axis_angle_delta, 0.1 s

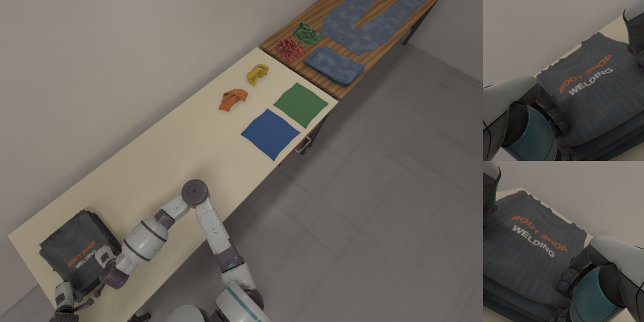R 684 90 889, 11 -1 -99, 99 0 11, 27, tips 21 34 153, 30 82 155, 6 82 155. L 680 278 891, 11 0 -99, -99 0 -11, 26, tips 21 -35 153, 30 -82 155, 6 -82 154. Base. Camera 190 -249 2178, 28 -33 -90, -73 -68 2

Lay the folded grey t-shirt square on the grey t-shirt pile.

right position: -0.4 0.1 0.1; rotation: 0.13 0.99 0.00 0.8; gripper: 3.1; thumb: 0.0 -0.2 0.0; index: 0.0 0.0 0.0; middle: 0.0 0.2 0.0
left position: -0.3 0.1 0.0; rotation: -0.08 1.00 -0.01 1.1; gripper: 3.1; thumb: 0.0 0.2 0.0; index: 0.0 -0.3 0.0; middle: 0.0 -0.2 0.0
base: 0.0 0.0 0.0
